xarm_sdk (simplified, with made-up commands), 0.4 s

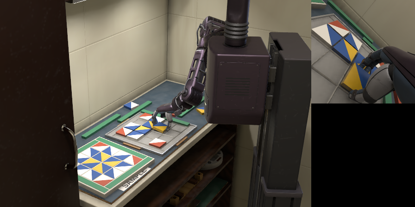R 265 -395 36, 15 -8 -99, 85 -49 17, 43, tips 13 11 104, 20 66 106, 5 67 105, -9 36 47, -18 35 42. Base. Camera 210 1285 933, 4 -90 -43, -100 -5 1
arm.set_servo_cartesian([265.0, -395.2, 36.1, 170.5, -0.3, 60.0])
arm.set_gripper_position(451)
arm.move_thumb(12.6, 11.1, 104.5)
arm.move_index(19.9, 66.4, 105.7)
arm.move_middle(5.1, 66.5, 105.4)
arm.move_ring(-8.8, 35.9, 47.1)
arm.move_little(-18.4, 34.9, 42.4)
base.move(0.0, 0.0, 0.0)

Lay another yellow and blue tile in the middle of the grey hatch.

arm.set_servo_cartesian([263.4, -395.2, 33.0, 170.5, -0.2, 60.0])
arm.set_gripper_position(309)
arm.move_thumb(12.6, 13.0, 104.5)
arm.move_index(19.9, 65.4, 105.7)
arm.move_middle(5.1, 66.0, 105.4)
arm.move_ring(-9.0, 36.1, 47.1)
arm.move_little(-18.0, 34.4, 42.7)
